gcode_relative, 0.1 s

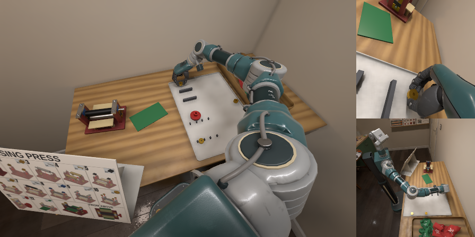R 578 -410 834, 0 0 -100, 60 80 0, 18, tips 15 28 124, 24 61 126, 6 62 126, -10 40 62, -21 40 56. Base. Head -36 58. Camera 109 -47 1381, 43 -31 -85, -59 -80 0

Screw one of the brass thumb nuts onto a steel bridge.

G91 G1 X3.7 Y20.7 Z10.8 A0.0 B0.0 C1.8 S3.1
M100 (thumb) 0.9 0.9 -1.0
M100 (ring) 0.1 0.0 -1.8
